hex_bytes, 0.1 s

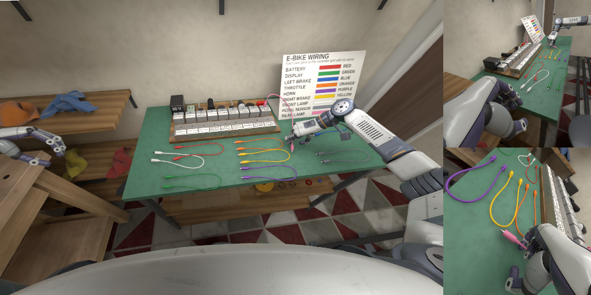R 344 538 440, 0 100 6, -100 0 7, 18, tips 17 24 107, 17 70 108, 6 43 74, -10 40 66, -22 39 60. L -495 357 241, 50 84 -22, -61 15 -78, 24, tips 15 -28 124, 21 -66 125, 4 -66 125, -12 -67 122, -27 -69 109. Base. Camera 540, 0 79 61, 100 0 0

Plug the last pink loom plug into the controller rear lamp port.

7FF8007F4800800800AFC8008008007FA815800800800800800800800800800800800800800800800800C1A800800800800800800800800800800800800800800800800800800
